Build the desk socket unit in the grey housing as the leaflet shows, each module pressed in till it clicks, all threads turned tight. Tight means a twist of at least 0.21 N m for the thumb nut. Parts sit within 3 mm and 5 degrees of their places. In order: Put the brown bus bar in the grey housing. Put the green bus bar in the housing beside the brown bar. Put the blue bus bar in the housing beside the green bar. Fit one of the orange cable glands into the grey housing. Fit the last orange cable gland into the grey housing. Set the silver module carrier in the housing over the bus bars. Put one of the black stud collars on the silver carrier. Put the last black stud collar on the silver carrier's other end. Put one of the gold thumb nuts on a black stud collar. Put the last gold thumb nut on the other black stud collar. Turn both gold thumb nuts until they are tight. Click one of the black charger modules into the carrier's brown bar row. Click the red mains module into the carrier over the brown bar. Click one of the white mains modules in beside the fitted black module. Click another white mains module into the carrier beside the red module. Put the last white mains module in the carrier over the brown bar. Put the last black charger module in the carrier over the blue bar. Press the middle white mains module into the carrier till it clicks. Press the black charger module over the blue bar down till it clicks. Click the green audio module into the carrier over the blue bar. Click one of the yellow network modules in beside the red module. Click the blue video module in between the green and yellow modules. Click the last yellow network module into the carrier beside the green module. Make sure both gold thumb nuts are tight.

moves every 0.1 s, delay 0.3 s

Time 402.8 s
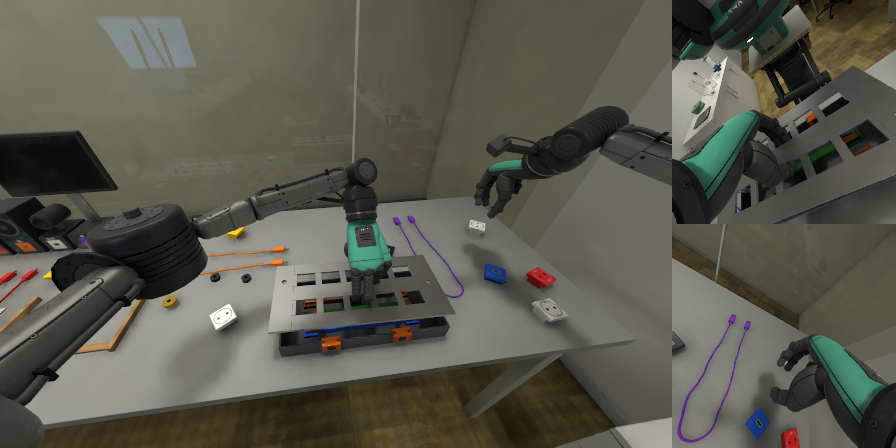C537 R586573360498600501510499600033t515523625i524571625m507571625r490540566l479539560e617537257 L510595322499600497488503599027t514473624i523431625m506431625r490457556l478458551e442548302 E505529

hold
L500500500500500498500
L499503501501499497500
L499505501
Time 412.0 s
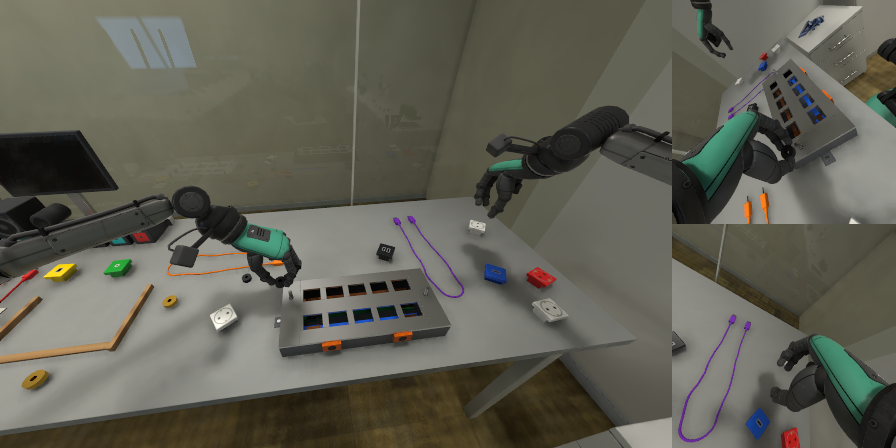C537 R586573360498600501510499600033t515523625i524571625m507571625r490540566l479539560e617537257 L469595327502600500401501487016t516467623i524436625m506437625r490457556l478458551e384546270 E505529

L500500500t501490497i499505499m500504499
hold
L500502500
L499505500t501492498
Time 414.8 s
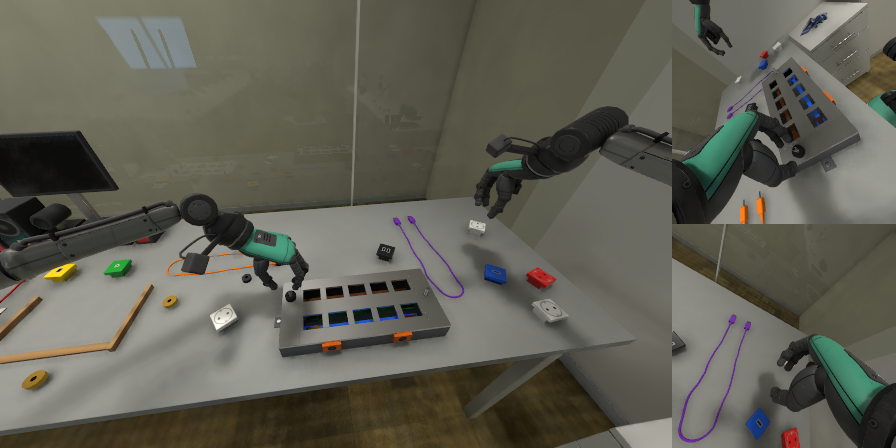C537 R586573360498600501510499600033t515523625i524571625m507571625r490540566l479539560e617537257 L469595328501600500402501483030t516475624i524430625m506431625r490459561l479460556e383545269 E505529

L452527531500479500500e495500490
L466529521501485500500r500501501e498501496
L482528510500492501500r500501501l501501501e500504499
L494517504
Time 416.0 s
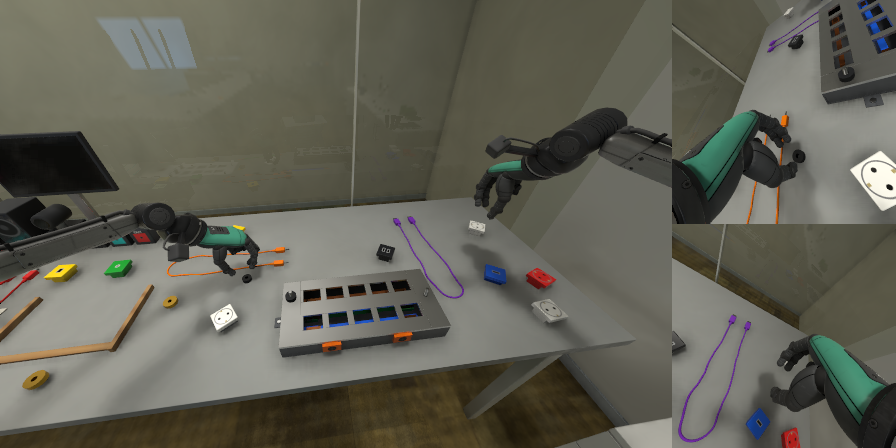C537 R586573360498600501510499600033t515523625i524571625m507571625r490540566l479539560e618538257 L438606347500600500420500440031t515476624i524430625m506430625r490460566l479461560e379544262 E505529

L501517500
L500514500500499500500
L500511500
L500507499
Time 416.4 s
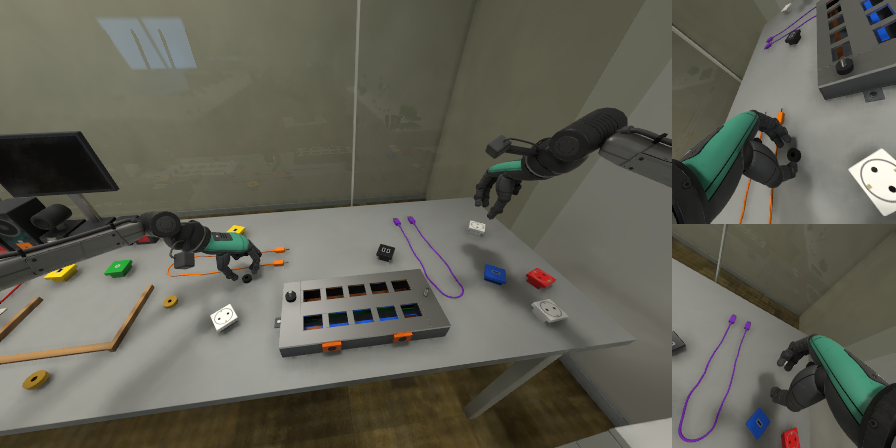C537 R586573360498600501510499600033t515523625i524571625m507571625r490540566l479539560e617538257 L438612347500600500420500440031t515476624i524430625m506430625r490460566l479461560e380546263 E505529

hold
Lt500501500i500499500
hold
Lt500498500i500502500m500502500
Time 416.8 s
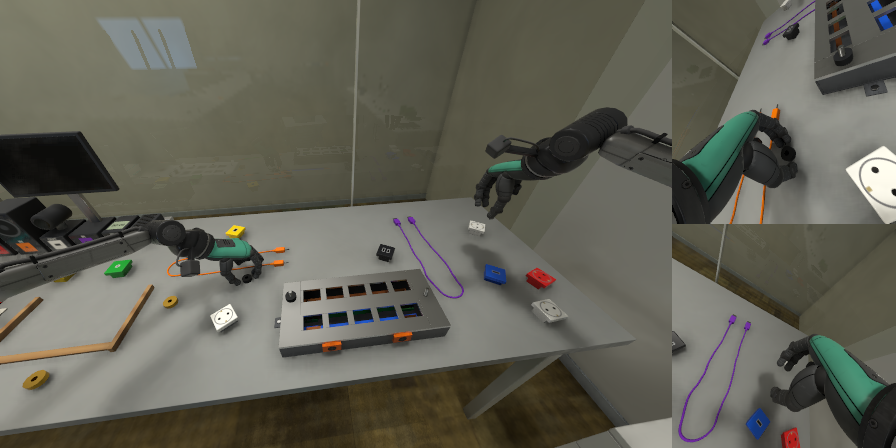C537 R586573360498600501510499600033t515523625i524571625m507571625r490540566l479539560e617538258 L438616348500600500420500439031t515476624i524431625m506430625r490460566l479461560e380547264 E505529

L499501499t500496500i500504500m500504500
L499500499m500504500
Lt500496500i500505500m500505500
L500500500t500497500
Lt500501500i500499500m500499500
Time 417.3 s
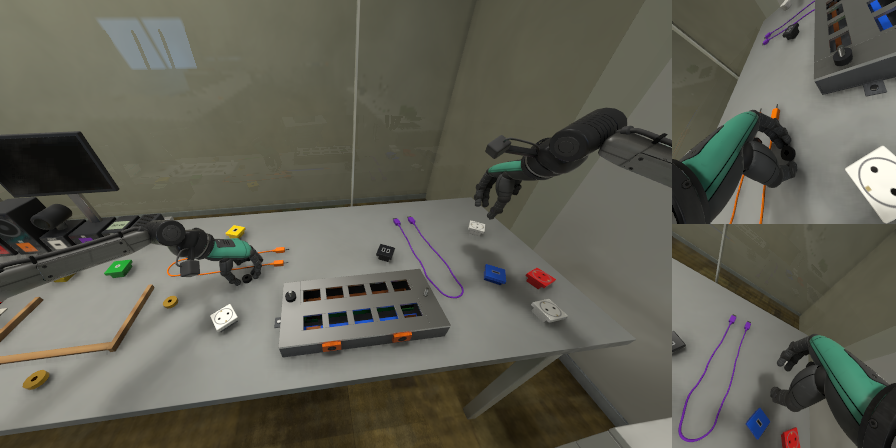C537 R586573360498600501510499600033t515523625i524571625m507571625r490540566l479539560e617538258 L438616348500600500420500439027t515474624i524432625m506433625r490460566l479461560e380547263 E505529

L500498500t500493498i499504499m500503499r500500499l500500499
L500491500t501485496i499508498m500507497r500500497l500500497
L500483500t502480494i499510497m500510496l501500497
L500479500m499510496r500500497
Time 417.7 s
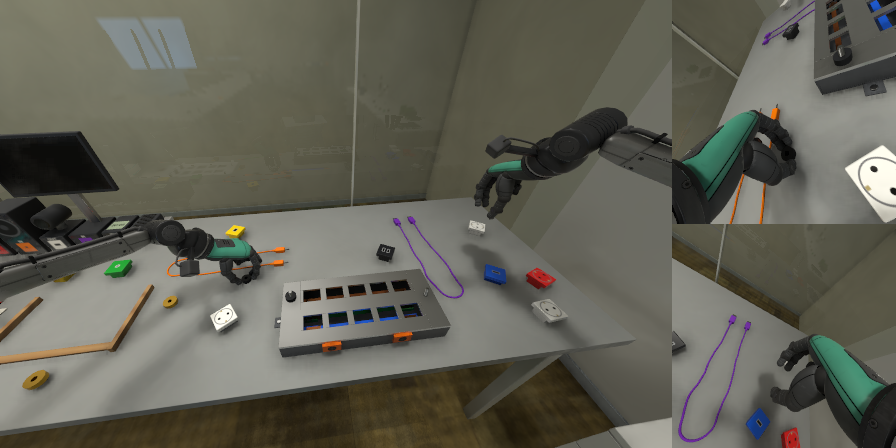C537 R586573360498600501510499600033t515523625i524571625m507571625r490540566l479539560e617538257 L438616347500600500420499439022t515472624i524435625m506435625r490460566l479461560e380547263 E505529

L500480500t500489497i499505499m499507498r500500497l501499497
L500487500
Lr500500497l500500498
Lt500490497r500499497l500500498
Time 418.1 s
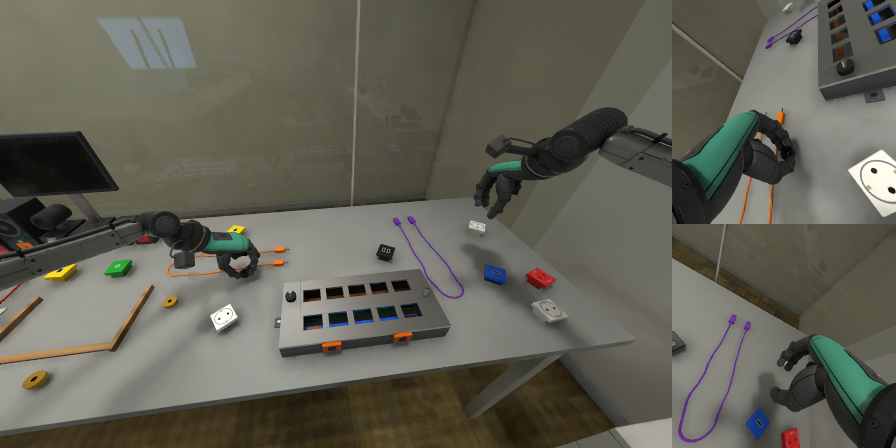C537 R586573360498600501510499600033t515523625i524571625m507571625r490540566l479539560e617537257 L438610347500600500420500439015t516468623i524439624m506437625r490460562l479461556e380546262 E505529

Lt500491498i500503499m500506498l500500498
L501498499t500493498i500502499m500505498r500499498l500499498
L507490498t500494498r499499498
L516481497t500495498m500504498l500499499
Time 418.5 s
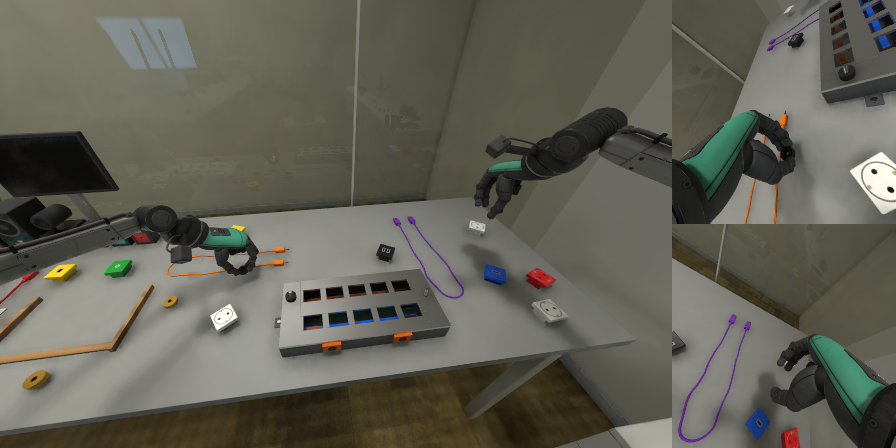C537 R586573360498600501510499600033t515523625i524571625m507571625r490540566l479539560e618537257 L438607347500600500420500439015t516468623i523439625m506437625r490460559l479460553e379545262 E505529

L535480494t500494498r500499499l500499499
L551485491t500490497i499503499m500505498r500498499
L561490488500501499500t500488497i499504499m500506498e512501522
L563492488
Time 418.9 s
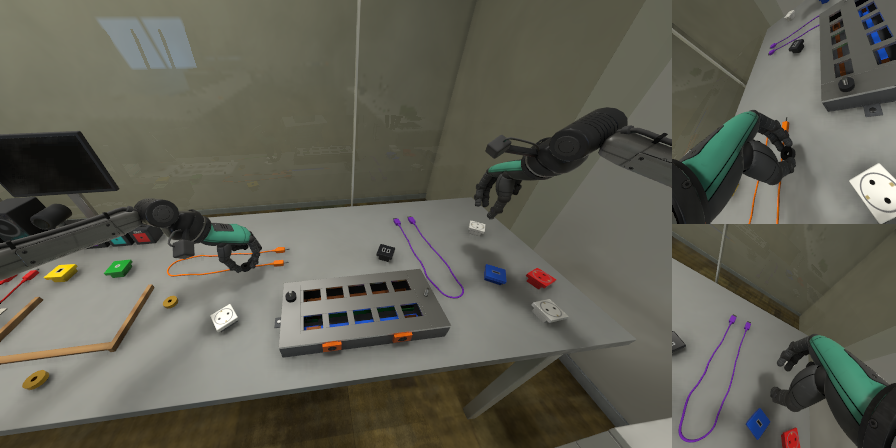C537 R586573360498600501510499600033t515523625i524571625m507571625r490540566l479539560e618537257 L443603347500600500421500439016t516469623i524439625m506437625r490459557l478459552e379545262 E505529

L563494488i499505499m500507498
L563495487500500499500m500508497
L563495487
L563494487500500499500t500491498i500504499m500506498e533504532
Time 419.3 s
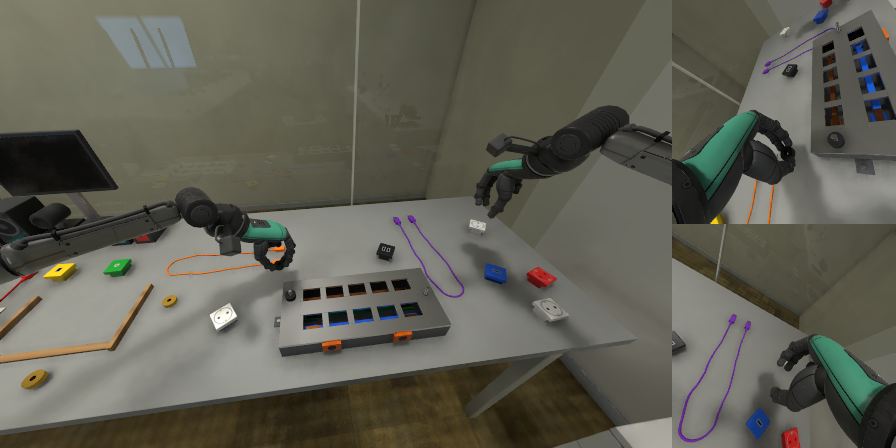C538 R586573360498600501510499600033t515523625i524571625m507571625r490540566l479539560e617537257 L467598342500600500420500440015t516468623i523438625m506437625r490457556l478459551e384545270 E505529

L564494488t499492498i500503499e537502532
L563494488t499494498i500502499m500505498e541502531
L563495488500500499500t499495499i500501500m500504499e544504528
L563495488t500497499i499500500m500503499r500500501l500500501e547504526
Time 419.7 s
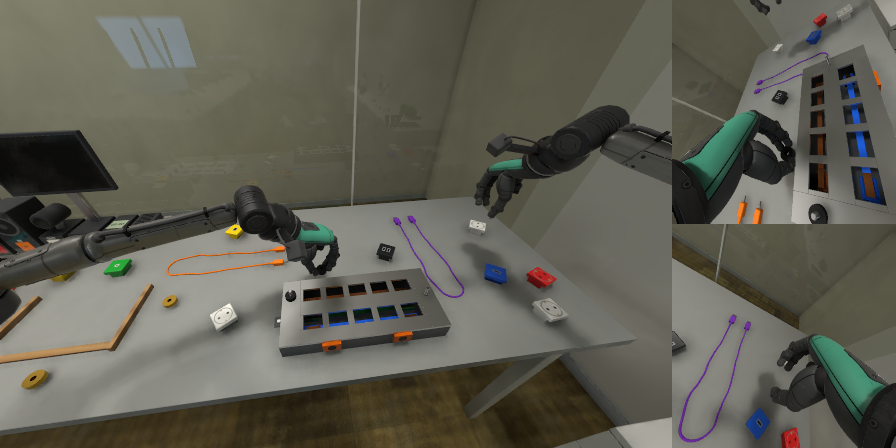C537 R586573360498600501510499600033t515523625i524571625m507571625r490540566l479539560e618537257 L493596337501600500420500440016t516469624i524439625m506437625r490457556l478459551e396548283 E505529

L563494488501500499500t500495499r500501501e550502523
L563495487501500499500e553502519
L562495488t500494499i500502500m500505499e554500514
L557499489500500499500i500503499m500505498l501500500e551501509
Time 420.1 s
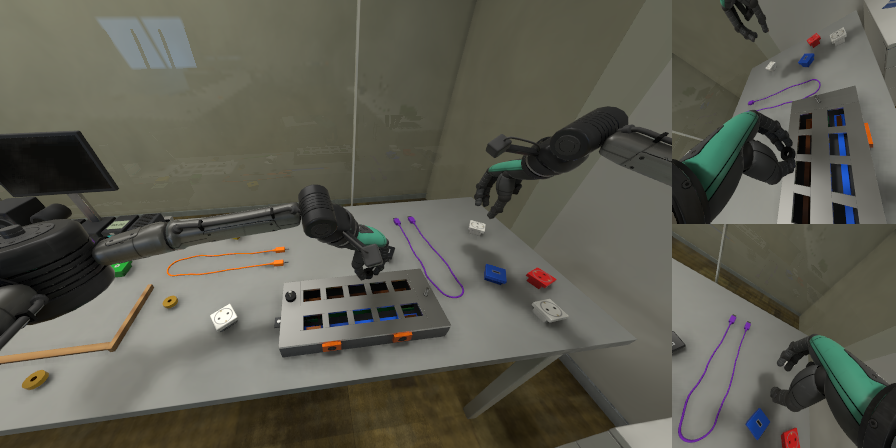C537 R586573360498600501510499600033t515523625i524571625m507571625r490540566l479539560e618537257 L519594332502600499420501440017t515469624i523438625m506437625r490457557l478459551e414548295 E505529

L543506491e539504504
L527511495t500496499i500501500m500504499e524506501
L511509498501500499500t500497499m500503499r500500501l500501501
Li500499500m500502499r500500502l500501502
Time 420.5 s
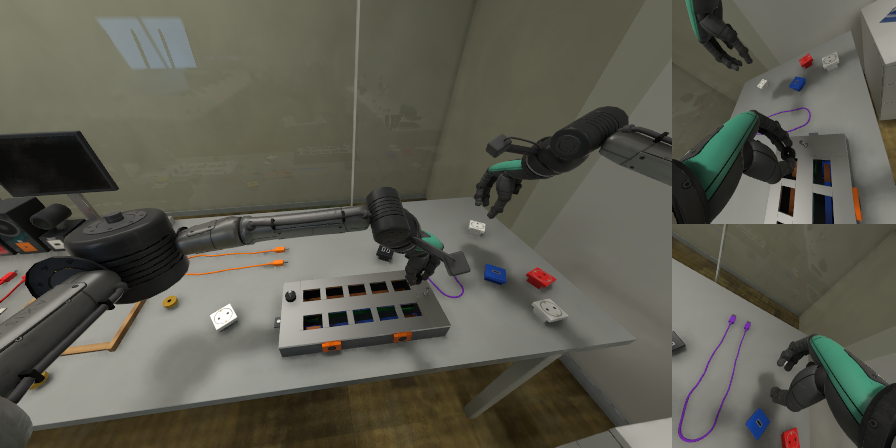C537 R586573360498600501510499600033t515523625i524571625m507571625r490540566l479539560e617537257 L544594328502600500420502440016t515469624i523439625m506437625r490458557l478459552e436549302 E505529

Lt499498500r500501503l500501503
Lr500501503
L500500500i500501500r500501503l501501502
L500502500t500498499
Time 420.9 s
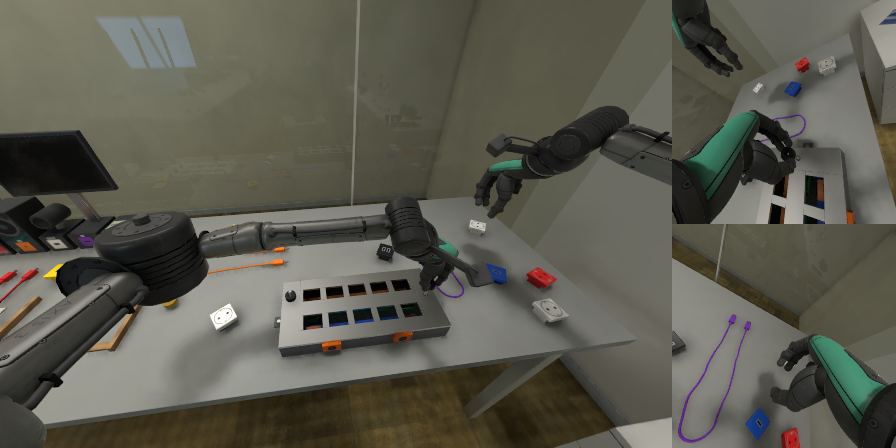C537 R586573360498600501510499600033t515523625i524571625m507571625r490540566l479539560e618537257 L548596327503600500420503440017t515470624i523438625m506437625r490458559l478460553e443550302 E505529

L500505501m500501499l501500501
L500509500m500501500r500500501l500500501
L500511500t500498500r500500501l500500501
L500514499t500495499i500501500m500503499
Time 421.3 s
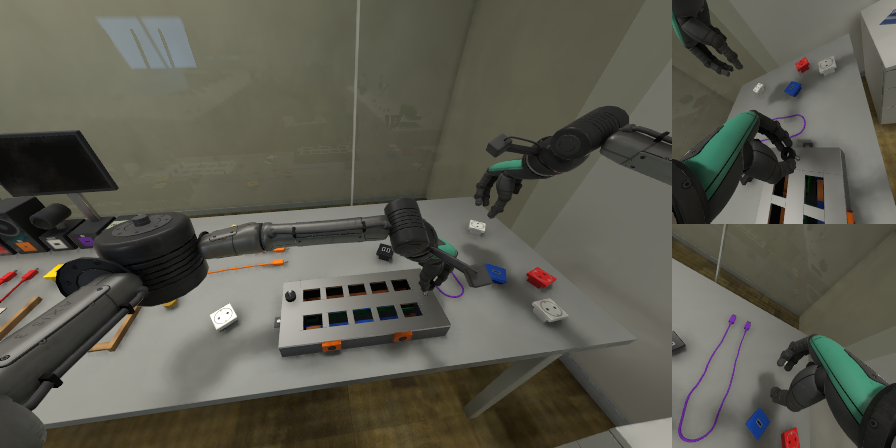C537 R586573360498600501510499600033t515523625i524571625m507571625r490540566l479539560e617537257 L548597327503600500420503440018t515471624i523438625m506437625r490459562l479461556e442551302 E505529

L500516500t500494499r500500499l500499499
L500511500t500495499r500500498
L500504500t500496499
Lt500497499
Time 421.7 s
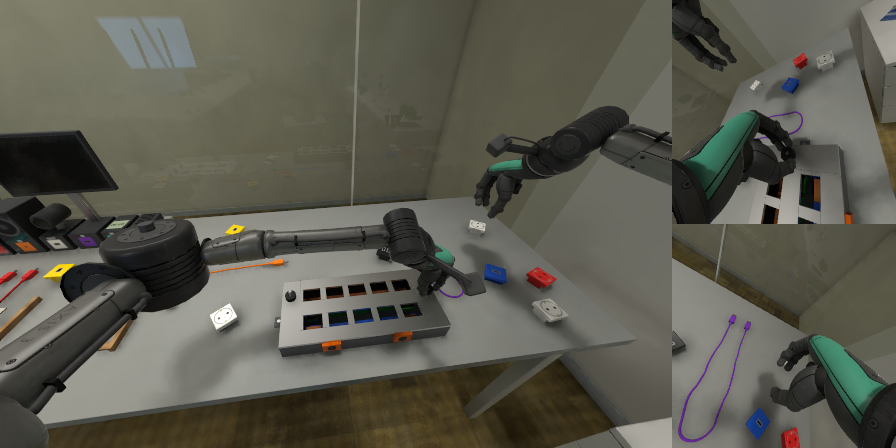C537 R586573360498600501510499600033t515523625i524571625m507571625r490540566l479539560e617537257 L548602327503600500420503440017t515470624i524438625m506437625r490459563l479461557e443553301 E505529

Lt500498499
Lt500498500m500502500
L500500500t500499500i500501500m500501500
L500501500t500499500i500499500m500499500
Lt500501500i500498500m500498500
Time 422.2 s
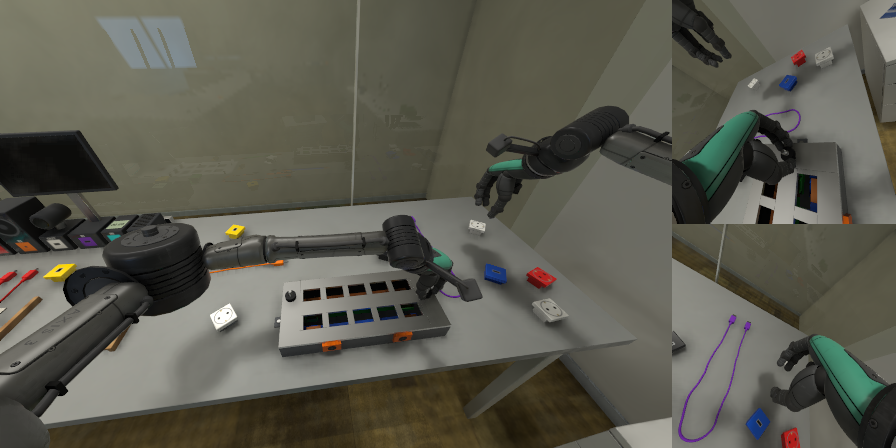C537 R586573360498600501510499600033t515523625i524571625m507571625r490540566l479539560e617537257 L548604327503600500420503440018t515470624i524439625m506437625r490459561l478460556e443554301 E505529

Lt500502500i500497500m500498500
Lt500503500i500497500m500497500
Lt500505500i500496500m500496500
L500498500t500506500
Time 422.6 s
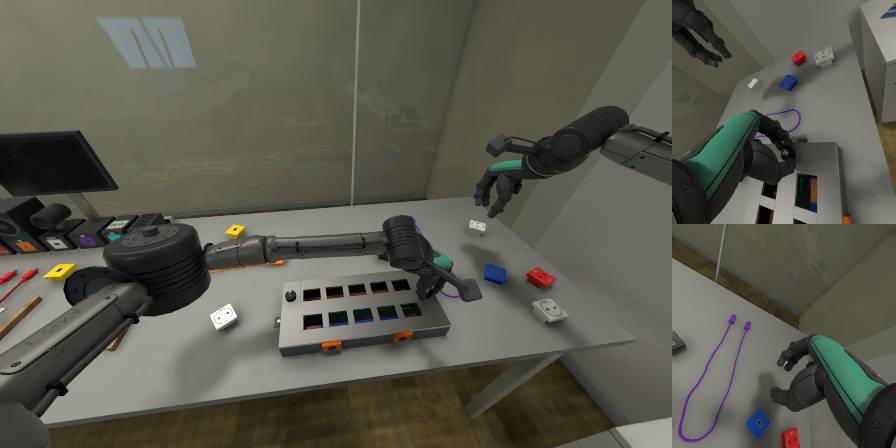C537 R586573360498600501510499600033t515523625i524571625m507571625r490540566l479539560e618537257 L548604327503600500420503440020t515471624i524437625m506435626r490459561l478460556e443554301 E505529

L500495500
L499483499t500502500i500498500r500500501l500500501
L495471499500500501500t500501500i500496500m500498500r500500502l500500502
L481460496t500503500i500494500m500496499e484478503
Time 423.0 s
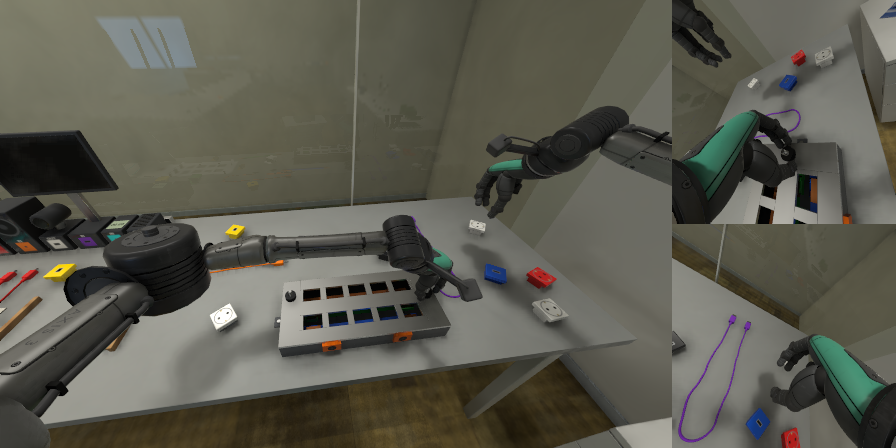C537 R586573360498600501510499600033t515523625i524571625m507571625r490540566l479539560e617537257 L548604327503600500420503440028t515475624i524433625m506431626r490459561l478460556e443554301 E505529

L465457493499500502500r500500502
L449465490r500500502l500500501
L439478488499500502500m500499500r500500502
L434490488r500500502
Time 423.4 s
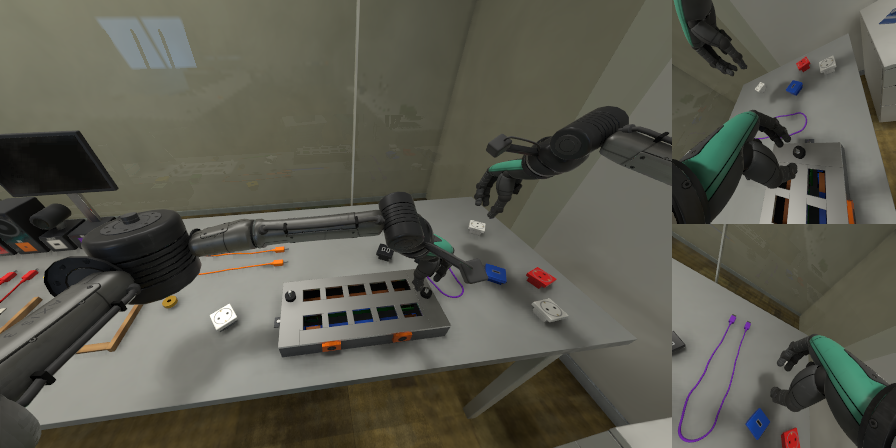C537 R586573360498600501510499600033t515523625i524571625m507571625r490540566l479539560e617538257 L544592326502600501420502440035t515478624i524428625m506428625r490459563l478460557e440550302 E505529

L433497487l501501501e437496475
L433503486l501501502e436496467
L432505486l501501501
L432507486
